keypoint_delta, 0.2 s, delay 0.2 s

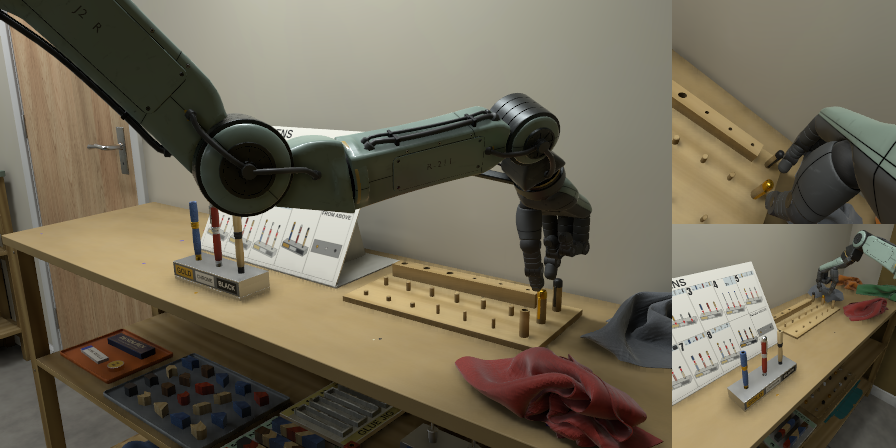R 292 324 893, 2 100 2, 66 -3 75, 15, tips 20 32 149, 21 80 151, 8 53 90, -13 49 80. Camera 414, -1 26 97, 100 4 0

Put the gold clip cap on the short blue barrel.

R498529503503501503497501496t500500500i500500500m500500500r500500499
